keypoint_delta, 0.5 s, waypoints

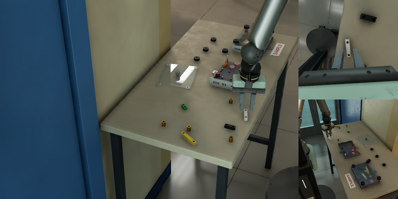R 323 1006 1406, 0 100 0, -99 0 14, 24. Camera 1849, -1 57 82, 100 3 0

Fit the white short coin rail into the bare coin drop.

R500529500500500498500500499
